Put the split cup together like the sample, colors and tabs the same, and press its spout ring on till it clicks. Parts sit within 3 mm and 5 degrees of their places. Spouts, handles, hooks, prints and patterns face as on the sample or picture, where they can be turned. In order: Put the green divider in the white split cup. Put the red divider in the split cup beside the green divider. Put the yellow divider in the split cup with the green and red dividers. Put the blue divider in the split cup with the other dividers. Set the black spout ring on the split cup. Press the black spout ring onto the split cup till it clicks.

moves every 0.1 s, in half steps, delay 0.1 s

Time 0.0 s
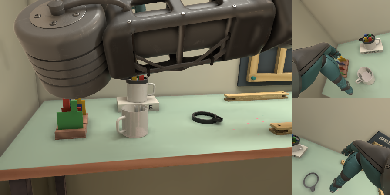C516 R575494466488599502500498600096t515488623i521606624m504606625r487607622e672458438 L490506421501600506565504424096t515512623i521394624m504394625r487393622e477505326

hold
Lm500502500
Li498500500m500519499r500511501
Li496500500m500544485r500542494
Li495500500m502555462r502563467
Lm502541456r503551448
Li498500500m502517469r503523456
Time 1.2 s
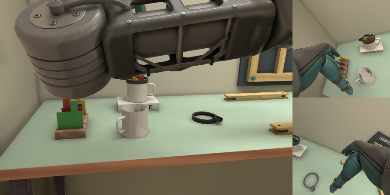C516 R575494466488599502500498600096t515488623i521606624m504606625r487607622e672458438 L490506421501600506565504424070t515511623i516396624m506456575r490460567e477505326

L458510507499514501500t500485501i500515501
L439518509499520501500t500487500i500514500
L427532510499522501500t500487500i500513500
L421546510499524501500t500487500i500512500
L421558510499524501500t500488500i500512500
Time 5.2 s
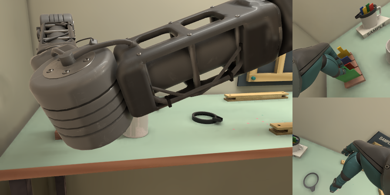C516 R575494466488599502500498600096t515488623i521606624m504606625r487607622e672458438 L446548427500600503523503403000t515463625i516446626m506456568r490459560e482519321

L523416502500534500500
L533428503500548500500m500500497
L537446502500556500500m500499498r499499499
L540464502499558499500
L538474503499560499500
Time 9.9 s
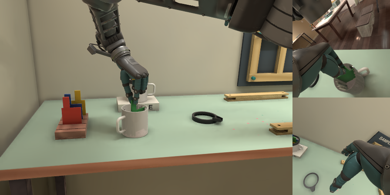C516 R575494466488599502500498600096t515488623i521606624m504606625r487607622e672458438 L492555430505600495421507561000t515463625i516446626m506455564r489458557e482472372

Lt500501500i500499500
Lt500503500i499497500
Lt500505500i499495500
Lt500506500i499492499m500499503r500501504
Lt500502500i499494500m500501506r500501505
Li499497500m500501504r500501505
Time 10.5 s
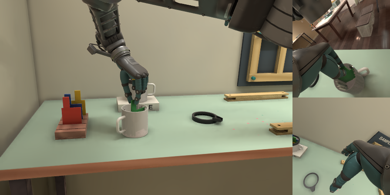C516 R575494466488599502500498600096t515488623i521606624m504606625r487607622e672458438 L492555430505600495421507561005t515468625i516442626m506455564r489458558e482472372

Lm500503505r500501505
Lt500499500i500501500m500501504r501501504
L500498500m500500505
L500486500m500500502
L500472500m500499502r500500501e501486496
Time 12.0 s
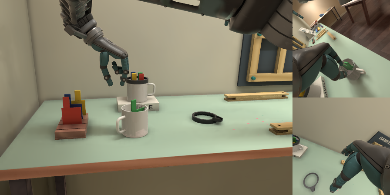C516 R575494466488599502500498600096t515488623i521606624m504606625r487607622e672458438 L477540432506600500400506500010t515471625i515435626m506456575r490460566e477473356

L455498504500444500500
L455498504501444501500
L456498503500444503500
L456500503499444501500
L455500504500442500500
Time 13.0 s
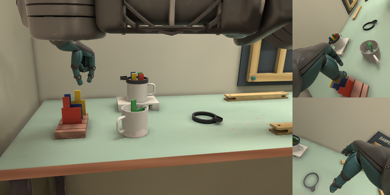C516 R575494466488599502500498600096t515488623i521606624m504606625r487607622e672458438 L453540434503600503450504413010t515471625i515435626m506456575r490460566e475493333

L456502505500442500500
L456500505500444500500
L460500504499448501500
L463500504499454501500
L472502504500464500500
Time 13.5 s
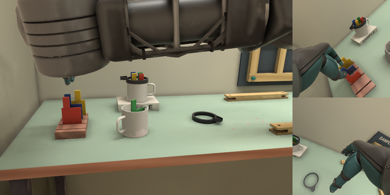C516 R575494466488599502500498600096t515488623i521606624m504606625r487607622e672458438 L441540436500600503500503400010t515471625i515435626m506456575r490460566e476500330

L482500502500474500500
L490500502
L497500500500496500500
hold
L500500500
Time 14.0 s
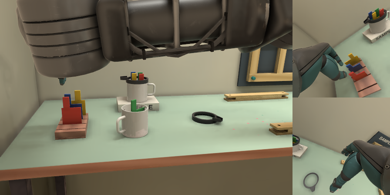C516 R575494466488599502500498600096t515488623i521606624m504606625r487607622e672458438 L436540436500600503520503402010t515471625i515435626m506456575r490460566e476500330

L500504500
L501514499
L501526499499498501500e501504496
L503540500499496501500e503502491
L503548500e501504496
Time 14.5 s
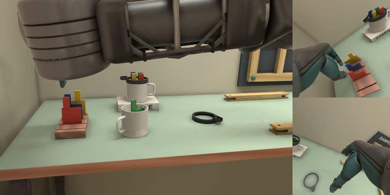C516 R575494466488599502500498600096t515488623i521606624m504606625r487607622e672458438 L436543436500600502521502402010t515471625i515435626m506456575r490460566e476501329

L501546499500498500500e503508494
L500536500t500493500i500507500e500502500
L499526501e500498500
L499520501t500493500i500508500e500498500
L500514500t500494499i501508499
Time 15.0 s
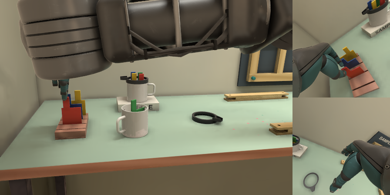C516 R575494466488599502500498600096t515488623i521606624m504606625r487607622e672458438 L437553436499600502522502403003t515467625i515440626m506456575r490460566e476501329

Lt500495500i501508499
Lt500497500i500505500
Lt501496498i501505498m500501499r500500499
Lt501491496i501509496m500500497r500500497
Lm500500497
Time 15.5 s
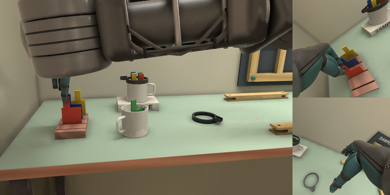C516 R575494466488599502500498600096t515488623i521606624m504606625r487607622e672458438 L437555436499600502522502403000t515464625i516446626m506456574r490460566e476501329

Lt501490497i501505498m500500497r500500497
Li501504498m500500497r500500497
L500498500i501504498m500500497r500500497
L500488500
L500472500m500500497r500500497
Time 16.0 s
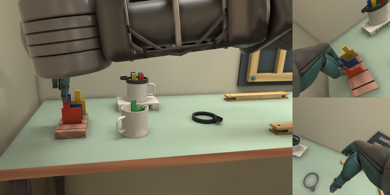C516 R575494466488599502500498600096t515488623i521606624m504606625r487607622e672458438 L437555436499600502522502403000t515465625i517449625m506456569r490460561e476501329

L500454500
L504440498
L516422501500494500500i500504498m500500497r500499499
L530412501500488500500
L548420499500480500500
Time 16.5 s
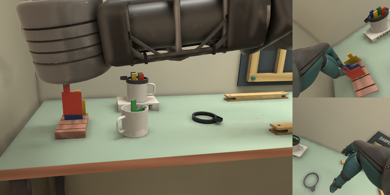C516 R575494466488599502500498600096t515488623i521606624m504606625r487607622e672458438 L439539436499600502525502403000t515465625i517449625m506456565r490459558e476502328

L565438498500474500500t502489497i501503498m500499499r499499499
L576456501500470500500
L581470502501466501500e500496497
L582482501501466501500e499488499
L583490499501466499500
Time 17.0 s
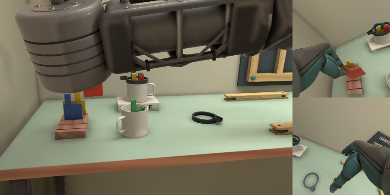C516 R575494466488599502500498600096t515488623i521606624m504606625r487607622e672458438 L457525436497600503550504413000t515465625i517449625m506455563r489458557e476503327

L584494502501466499500
L584498502500466500500
L576500501500468500500
L568500501501470499500
L552500500501478499500
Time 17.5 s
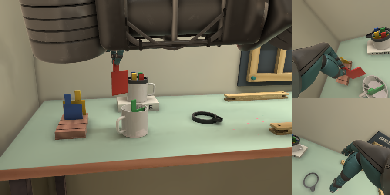C516 R575494466488599502500498600096t515488623i521606624m504606625r487607622e672458438 L479524436496600502573504432000t515465625i517449625m506455563r489458557e475496331

L535500501500486500500
L518502501499492499500
hold
hold
hold
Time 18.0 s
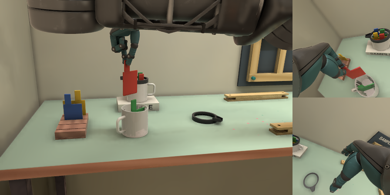C516 R575494466488599502500498600096t515488623i521606624m504606625r487607622e672458438 L485524436496600502580504440000t515465625i517449625m506455563r489458557e474488335

L499516499500498500500
L497532500501494499500
L499542499
L500540500
L500536500500498500500
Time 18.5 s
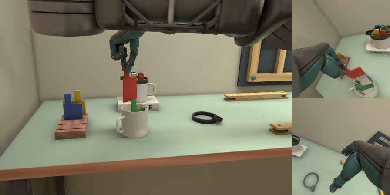C516 R575494466488599502500498600096t515488623i521606624m504606625r487607622e672458438 L485531436497600502581504442000t515465625i517449625m506455563r489458557e474489335

L499530501
L499530501t503489497r500499500
L500538500
L500552500
L499564501
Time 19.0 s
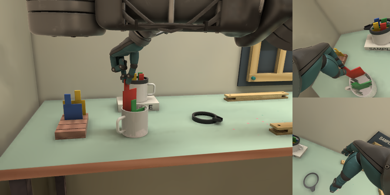C516 R575494466488599502500498600096t515488623i521606624m504606625r487607622e672458438 L485541436497600502582503443000t516465625i517449625m506455563r489457557e474490335

L499560501501500501500
L500550500
L500536500
L500522500
L500510500
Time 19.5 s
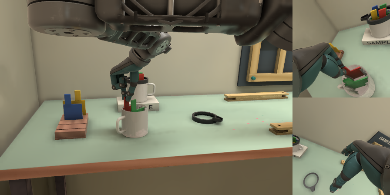C516 R575494466488599502500498600096t515488623i521606624m504606625r487607622e672458438 L485554436497600502582504443000t516465625i517449625m506455563r489457557e474489336

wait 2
Lt502492498i500502499
Lt501497499i500501500
Lt500501500i500499500
Lt500503500i500497501
Lt500505500i499495501
Lt500507499i498483501m500501505r500502504
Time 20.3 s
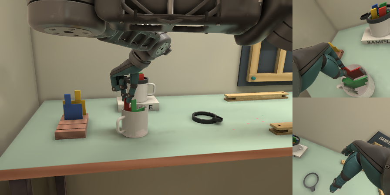C516 R575494466488599502500498600096t515488623i521606624m504606625r487607622e672458438 L485555436497600503582504443001t515467625i517448626m506455563r489457557e474489337

Lt500504500i498487501m500502507r501502506
Lt500498500i499494499m500501507r501502507
Lt500495500i500502499m500500505r500501505
Lm500500502
Li500502499m500500502r500500502
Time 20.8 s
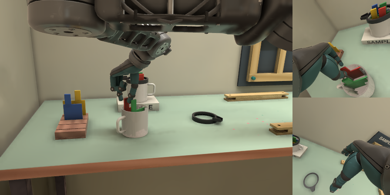C516 R575494466488599502500498600096t515488623i521606624m504606625r487607622e672458438 L485555436497600503582504443008t515470625i515437626m506457571r490460564e474489337

Lm500500502
L500498500
L500486500
L500472500
L494454503500504500500
L483444506499508499500t500504500i500497500
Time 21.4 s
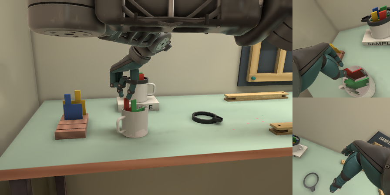C516 R575494466488599502500498600096t515488623i521606624m504606625r487607622e672458438 L485551436497600503582504443005t515468625i515439625m507457574r490460566e474490336

L458450518499520499500
L437462528500530500500t500503500
L426476534500534500500
L425488536499536499500
L425494536499538501500
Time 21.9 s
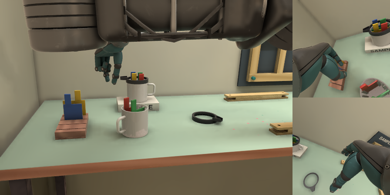C516 R575494466488599502500498600096t515488623i521606624m504606625r487607622e672458438 L471540443498600503566503425010t515471625i516436625m507457574r490460566e475494332

L423496534499538501500
L423498534500538500500
L425498536500536500500e498456537
L430500533500534500500e501456548
L440502531500532500500
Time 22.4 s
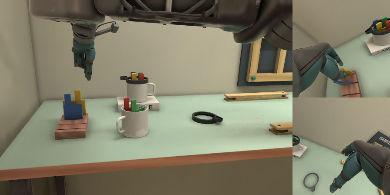C516 R575494466488599502500498600096t515488623i521606624m504606625r487607622e672458438 L450540452499600502537502407010t515471625i516436625m507457574r490460566e474485338

L451498525501524501500
L468498516501516501500
L485500507
L496502502500504500500
hold
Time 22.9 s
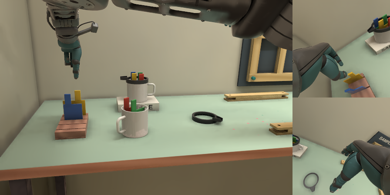C516 R575494466488599502500498600096t515488623i521606624m504606625r487607622e672458438 L440540457500600502522502403010t515471625i516436625m507457574r490460566e475479348

L500500500500500500500
L500502500
L500514500
L500528500500498500500
L499542499
L499548501
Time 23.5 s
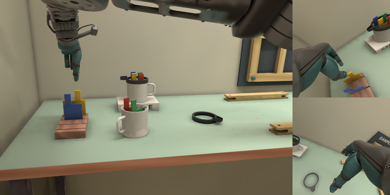C516 R575494466488599502500498600096t515488623i521606624m504606625r487607622e672458438 L440543457500600502522502403010t515471625i516436625m507457574r490460566e475479349

L499546501
L499538501t500494500i500504500
L500530500
L500522500t500494500i500505500
L500512500t500495500i500505500
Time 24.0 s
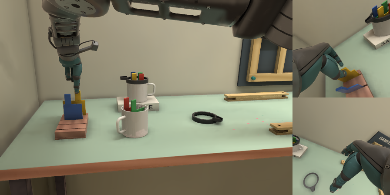C516 R575494466488599502500498600096t515488623i521606624m504606625r487607622e672458438 L440554457500600502523502403004t515467625i516439625m507457574r490460566e475480352

Lt500495500i501505500
Lt500495500i501505500
Lt500498500i501505500
Lt500497499i500503499
Lt501492497i501507497m500500498r500500498
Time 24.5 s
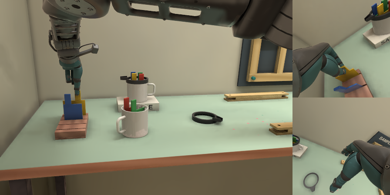C516 R575494466488599502500498600096t515488623i521606624m504606625r487607622e672458438 L440555457500600502523503403000t515462625i516444626m507457574r490460566e475481352

Lt501490496i501507496m500500497r500500497
Lt501490497i502509497m500500497
L499498501m500500497r500500497
L499486501m500500497r500500497
L500468500i501509497m500500497
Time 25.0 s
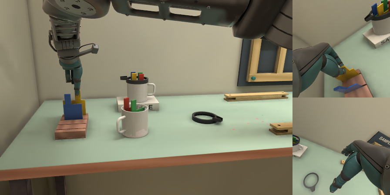C516 R575494466488599502500498600096t515488623i521606624m504606625r487607622e672458438 L440555457500600502523502403000t515461624i517445626m507456571r490460563e475481352

L500446500m500500497r500500497
L503430497500498500500
L513412495500496500500m500500497r500499497
L524402490500490500500
L543406483500484500500
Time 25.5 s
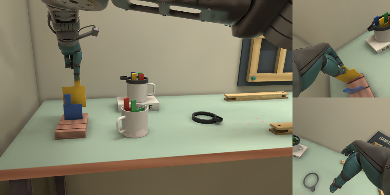C516 R575494466488599502500498600096t515488623i521606624m504606625r487607622e672458438 L441540456499600503524503403000t515461625i517445626m507456566r490459558e475478348

L562422476500476500500m500499498r500499499
L580446471500470500500
L587466470501468499500
L591482468503466500500
L591494468503464500500
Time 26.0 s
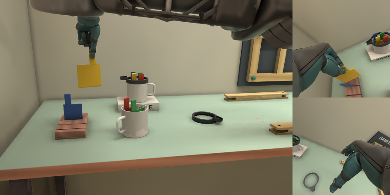C516 R575494466488599502500498600096t515488623i521606624m504606625r487607622e672458438 L459521450498600503545504411000t515461625i517445626m507455564r490458557e474484337

L593504469501464499500
L593512469500466500500
L588514471501468501500
L580518474501470499500
L560516480501476499500
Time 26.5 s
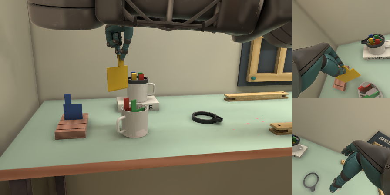C516 R575494466488599502500498600096t515488623i521606624m504606625r487607622e672458438 L483522442496600505570506429000t515461625i517445626m507455564r490458556e474486336

L539512488500484500500
L520506494
hold
L500500500
hold
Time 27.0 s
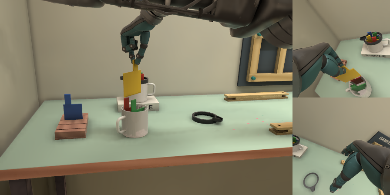C516 R575494466488599502500498600096t515488623i521606624m504606625r487607622e672458438 L493525439495600505579506439000t515461625i517445626m507455564r490458556e475479339

L500502500
L501516499
L501534499499498501500
L501544499
L501544499
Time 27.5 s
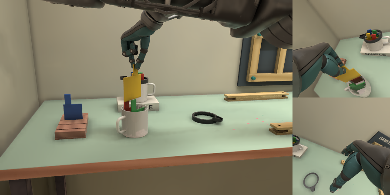C516 R575494466488599502500498600096t515488623i521606624m504606625r487607622e672458438 L493529438495600504579506439000t515461625i517445626m507455564r490458556e475480339

L501538499
L500532500
L501532501
L500536500
L500550500
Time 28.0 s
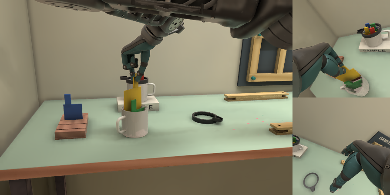C516 R575494466488599502500498600096t515488623i521606624m504606625r487607622e672458438 L493539438495600504579506440000t515461625i517445626m507455564r490458556e475480340

L499562501e500502514
L500564500
L501552501
L500536500
L499522501
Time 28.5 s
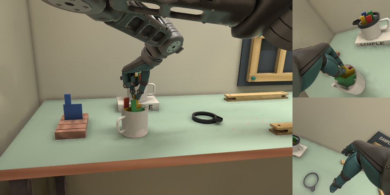C516 R575494466488599502500498600096t515488623i521606624m504606625r487607622e672458438 L493554438495600504579506439000t515461625i517445626m507455564r490458556e475480343

L500512500
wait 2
Lt502493498i501507498
Lt500498499i500502499
Lt500501500i500499500
Lt500503500i500497500
